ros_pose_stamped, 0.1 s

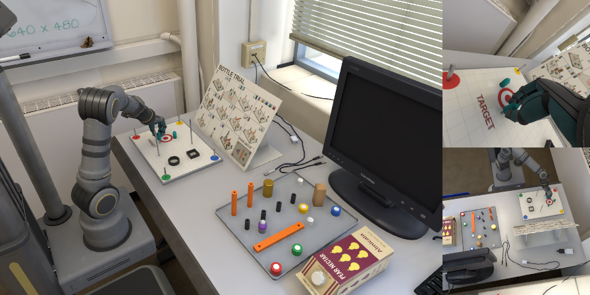R 383 328 791, 0 0 -100, 91 40 0, 10, tips 13 28 105, 20 50 105, 5 50 105. Base. Camera 16 -747 1541, 43 68 -60, 84 -54 -1
pose: {position: {x: 0.3829, y: 0.3277, z: 0.7913}, orientation: {x: 0.546, y: 0.838, z: 0.000, w: 0.001}}
gripper: {position: 0.0100}
thumb: {thumb_x: 0.0127, thumb_y: 0.0276, thumb_z: 0.1047}
index: {index_x: 0.0197, index_y: 0.0502, index_z: 0.1054}
middle: {middle_x: 0.0054, middle_y: 0.0503, middle_z: 0.1055}
base: {forward: 0.0000, left: 0.0000, turn_left: 0.000}

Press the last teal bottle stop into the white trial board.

pose: {position: {x: 0.3829, y: 0.3276, z: 0.7916}, orientation: {x: 0.546, y: 0.838, z: 0.000, w: 0.001}}
gripper: {position: 0.0000}
thumb: {thumb_x: 0.0127, thumb_y: 0.0304, thumb_z: 0.1038}
index: {index_x: 0.0192, index_y: 0.0484, index_z: 0.1050}
middle: {middle_x: 0.0055, middle_y: 0.0494, middle_z: 0.1048}
base: {forward: 0.0002, left: 0.0000, turn_left: 0.000}
